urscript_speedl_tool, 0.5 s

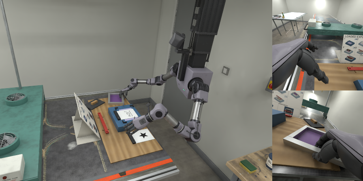R -82 1068 1936, -15 91 -39, -97 -21 -12, 16, tips 16 30 124, 22 62 126, 5 61 125, -12 41 57, -27 37 54. L 31 787 1043, -38 79 48, 78 -1 63, 96, tips 15 12 123, 26 -105 124, 5 -106 125, -16 -106 122, -40 -102 103. Base. Camera 1095, 3 44 90, 100 -7 0

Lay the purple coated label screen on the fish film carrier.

speedl(in_tool([0.008, 0.005, -0.027, -0.22, 0.00, -0.09]), a=5) # right
rq_move(251) # right
set_thumb([0.000, 0.000, 0.000]) # right
set_index([0.000, 0.000, 0.000]) # right
set_middle([0.000, 0.000, 0.000]) # right
set_ring([0.000, 0.000, 0.000]) # right
set_little([0.000, 0.000, 0.000]) # right
speedl(in_tool([0.000, 0.000, 0.000, 0.00, 0.00, 0.00]), a=5) # left
rq_move(0) # left
set_thumb([0.000, 0.000, 0.000]) # left
set_index([0.000, 0.000, 0.000]) # left
set_middle([0.000, 0.000, 0.000]) # left
set_ring([0.000, 0.000, 0.000]) # left
set_little([0.000, 0.000, 0.000]) # left
set_base([0.000, 0.000, 0.000])
